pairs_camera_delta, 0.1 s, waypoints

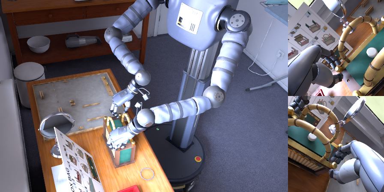R -115 88 1470, -10 74 67, -93 18 -33, 20, tips 15 29 124, 24 63 125, 7 65 126, -10 41 57, -22 41 52. L -113 221 1323, -9 74 67, 99 -1 14, 20, tips 15 -30 124, 24 -65 126, 6 -63 125, -10 -41 57, -22 -41 51. Base. Camera 1202, 9 -74 -67

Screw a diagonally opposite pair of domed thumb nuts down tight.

R: position x=-1 y=+1 z=+0 rotation rx=+1.3 ry=-11.6 rz=-10.8 grip=+1 thumb thumb_x=+0 thumb_y=+0 thumb_z=+0 index index_x=+0 index_y=+1 index_z=+0 middle middle_x=+0 middle_y=+0 middle_z=-1 ring ring_x=+0 ring_y=-1 ring_z=+6 little little_x=+1 little_y=-1 little_z=+5 | L: position x=-1 y=+1 z=+0 rotation rx=+1.9 ry=-15.4 rz=-13.9 grip=+1 thumb thumb_x=+0 thumb_y=+0 thumb_z=+0 index index_x=+0 index_y=+1 index_z=+0 middle middle_x=+0 middle_y=-1 middle_z=+0 ring ring_x=+0 ring_y=+2 ring_z=+5 little little_x=+1 little_y=+3 little_z=+4 | base forward=+0 left=+0 turn_left=+0.0
